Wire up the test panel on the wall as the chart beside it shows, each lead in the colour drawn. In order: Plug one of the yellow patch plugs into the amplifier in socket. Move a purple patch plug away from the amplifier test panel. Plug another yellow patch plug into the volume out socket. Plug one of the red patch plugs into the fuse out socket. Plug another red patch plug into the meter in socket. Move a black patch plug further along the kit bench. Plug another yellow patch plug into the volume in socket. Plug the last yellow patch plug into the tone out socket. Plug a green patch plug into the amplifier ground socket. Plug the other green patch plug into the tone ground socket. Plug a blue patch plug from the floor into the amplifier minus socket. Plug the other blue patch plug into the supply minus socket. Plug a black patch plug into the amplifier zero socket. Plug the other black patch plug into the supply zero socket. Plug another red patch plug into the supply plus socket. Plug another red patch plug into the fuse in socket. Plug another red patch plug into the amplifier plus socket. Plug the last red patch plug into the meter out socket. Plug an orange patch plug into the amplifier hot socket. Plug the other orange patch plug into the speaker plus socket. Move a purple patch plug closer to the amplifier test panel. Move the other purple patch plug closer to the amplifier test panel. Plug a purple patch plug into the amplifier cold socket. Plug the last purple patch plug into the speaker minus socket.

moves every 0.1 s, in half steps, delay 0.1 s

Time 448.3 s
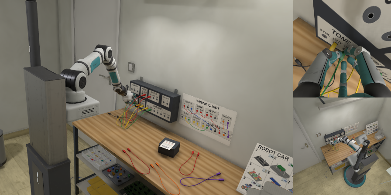C520 R490688735552568552552523418026t500483646i521493647m513518647r490520647l481490646e437568638

Rt500495501l498502500
Rr498499500l498502500
hold
R499498496
R498500494506500493500
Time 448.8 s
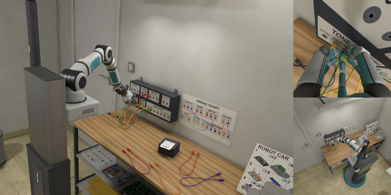C520 R490688735552568552552523418029t500478647i521493647m513518647r487518647l479493646e437568638

R496502491512500487500
R495504493519500482500
R497504497523500476500
R497506497526500473500
